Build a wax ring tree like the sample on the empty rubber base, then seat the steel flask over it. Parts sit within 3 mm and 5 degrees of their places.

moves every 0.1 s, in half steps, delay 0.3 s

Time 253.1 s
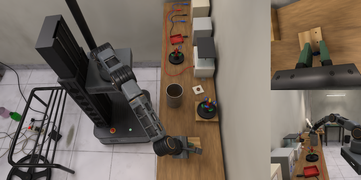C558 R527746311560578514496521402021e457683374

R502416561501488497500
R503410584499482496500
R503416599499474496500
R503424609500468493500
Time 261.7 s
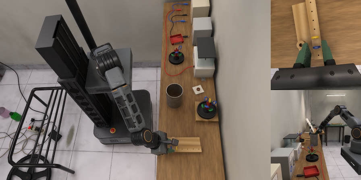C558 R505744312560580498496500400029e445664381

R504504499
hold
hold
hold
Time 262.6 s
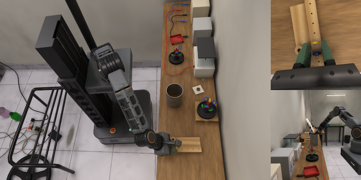C558 R508747312561579498496500400029e447666380

hold
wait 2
R500492500
R500482500
R500464500
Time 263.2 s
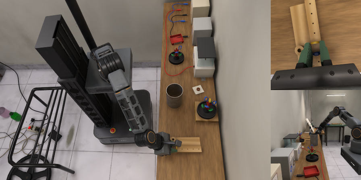C558 R508747312561580498496500400020e447666380

R501448504497500499500
R501424523492494498500
R503408548488488501500
R505410579486480504500
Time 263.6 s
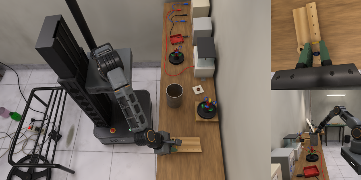C558 R508741312561580497496500400020e446665381

R506424599486474507500
R506440614485466510500
R506452624484460513500
R506464628483452514500
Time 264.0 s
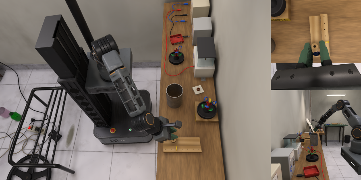C558 R508724324560580497506491401020e443653392

R506472631481446515500
R504478632477442516500
R505484634475438517500
R505490634475432517500
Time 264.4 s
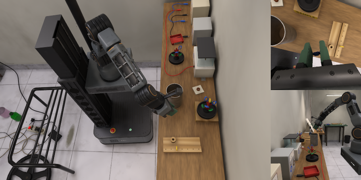C558 R509714353551586504542479411020e438639414

R504494632475428517500
R504498632476424514500
R505500634476422514500
R507506633476420514500
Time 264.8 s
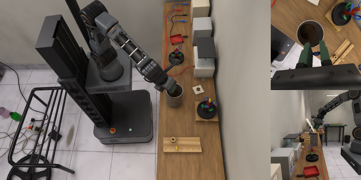C558 R510711381538592507579472445020e432635429

R506508631476418511500
R506512631479418512500
R507516630479420512500
R510522630481422511500
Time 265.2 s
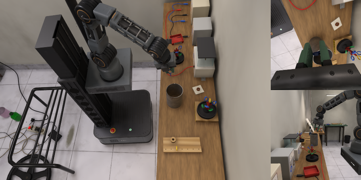C558 R511712408525597507597475502020e426634436

R509526631485426510500
R509530629488432511500
R510536623491440511500
R511544606493452512500
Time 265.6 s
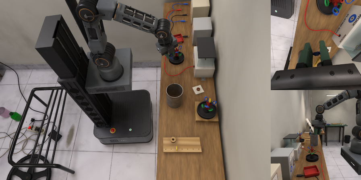C558 R512716435514599503582487556020e428634438

R511546584496466512500
R512540550497482509500
R509534521499492506500
R505520504
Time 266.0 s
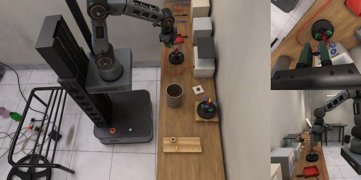C558 R514723456506600500560496580020e436635440

R502508499501500502500
R500500500
hold
R500500500
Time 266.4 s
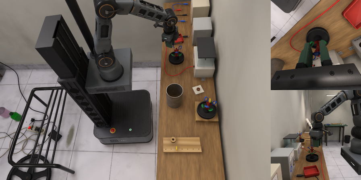C558 R516729460502600500555499583020e443637443

R498506501
R497512502502500499500
R496514505
R499512503
R500510500
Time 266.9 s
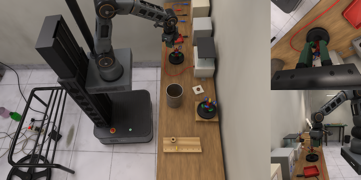C558 R515729460502600500555499583020e444637443

R502506499
R503504498
R503504498
R503506498
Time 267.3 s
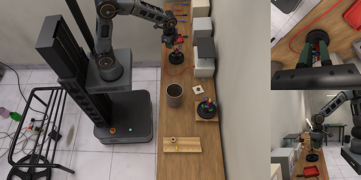C558 R515732461502600500555498583020e444638444

R503506498
R505508497
R505508497
R503504498
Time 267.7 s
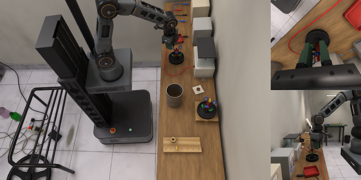C558 R516733460502600500555498583020e446638444

hold
hold
R500500500500500500509
hold
